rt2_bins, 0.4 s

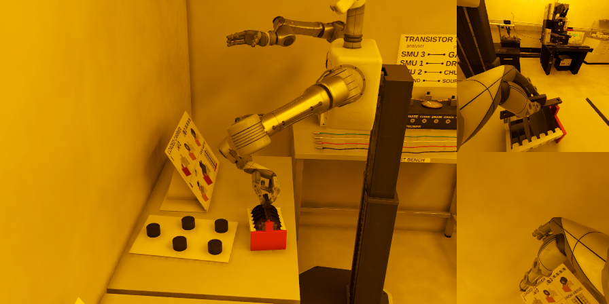R 502 -245 1419, 37 93 -8, 93 -37 4, 104, tips 9 -10 133, 25 112 135, 7 113 135, -11 113 131. L 305 352 1006, -20 60 -77, 97 24 -7, 7, tips 17 -39 134, 26 -63 135, 7 -62 135, -11 -46 60. Base. Camera 155 1704 1859, 19 -88 -44, -98 -20 -1

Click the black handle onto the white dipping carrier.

0 128 128 128 128 128 128 0 128 128 128 128 128 128 128 128 128 128 128 128 130 128 124 128 129 127 255 127 128 129 128 128 128 128 128 128 128 128 128 128 128 128
